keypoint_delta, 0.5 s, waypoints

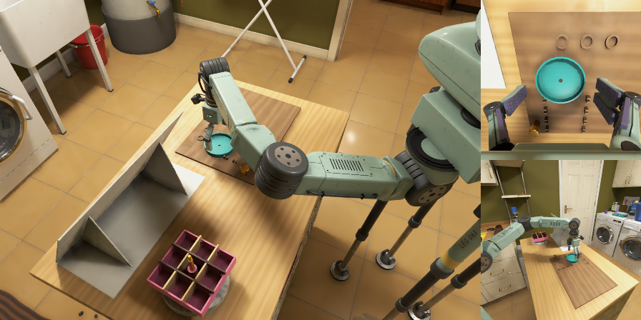R -65 804 783, 1 100 -1, 47 0 88, 112. Base. Camera 861, 0 76 65, 100 0 0

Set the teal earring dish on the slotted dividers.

R500537497498501504498499504 B500500500
